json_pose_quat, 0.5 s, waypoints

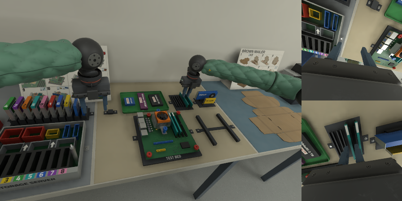R 831 -202 865, 0 0 -100, 0 -100 0, 18. L 633 302 983, 0 0 -100, 11 -99 0, 60. Base. Camera 208 247 1380, 72 -27 -64, -23 -96 14
{"right": {"position": [0.831, -0.202, 0.865], "rotation": [0.001, -1.000, 0.002, 0.000], "gripper": 0.018}, "left": {"position": [0.633, 0.302, 0.983], "rotation": [0.001, 0.999, 0.053, -0.001], "gripper": 0.060}, "base": [0.000, 0.000, 0.000]}

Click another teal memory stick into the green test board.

{"right": {"position": [0.833, -0.200, 0.840]}, "left": {"position": [0.632, 0.302, 0.983]}}
